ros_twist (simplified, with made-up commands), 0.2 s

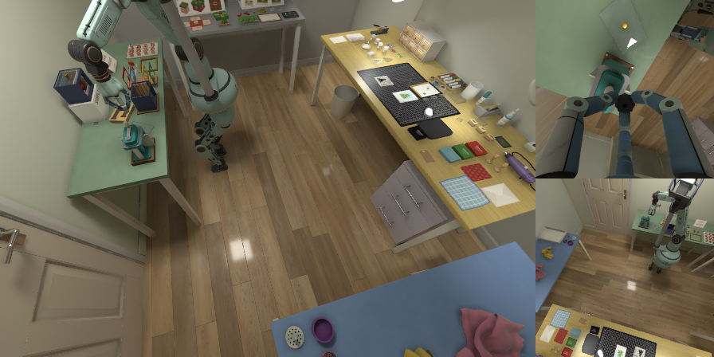R 264 420 1068, 0 0 -100, -100 -1 0, 22, tips 0 -19 146, 17 9 146, -17 10 146. Base. Camera -240 1318 1760, -10 -50 -86, -98 18 1

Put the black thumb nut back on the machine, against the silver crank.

twist: {linear: {x: 0.031, y: 0.194, z: 0.048}, angular: {x: 0.02, y: -0.03, z: 1.68}}
gripper: {position: 0.007}
thumb: {thumb_x: 0.000, thumb_y: 0.000, thumb_z: 0.000}
index: {index_x: 0.000, index_y: 0.000, index_z: 0.000}
middle: {middle_x: 0.000, middle_y: 0.000, middle_z: 0.000}
cmd_vel: {linear: {x: 0.000, y: 0.000}, angular: {z: 0.00}}
